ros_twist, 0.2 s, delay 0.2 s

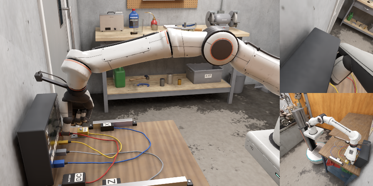R 850 -168 39, 22 28 -93, -3 -95 -30, 0, tips 22 53 155, 27 82 158, 9 64 89, -14 61 80, -31 59 73. Base. Camera 709 646 547, -14 -91 -40, -99 16 0

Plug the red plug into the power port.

twist: {linear: {x: 0.000, y: 0.000, z: 0.000}, angular: {x: 0.00, y: 0.00, z: 0.00}}
gripper: {position: 0.010}
thumb: {thumb_x: 0.009, thumb_y: -0.027, thumb_z: 0.000}
index: {index_x: -0.010, index_y: 0.042, index_z: -0.005}
middle: {middle_x: 0.000, middle_y: -0.013, middle_z: 0.049}
ring: {ring_x: 0.001, ring_y: -0.017, ring_z: 0.047}
little: {little_x: 0.002, little_y: -0.015, little_z: 0.040}
cmd_vel: {linear: {x: 0.000, y: 0.000}, angular: {z: 0.00}}
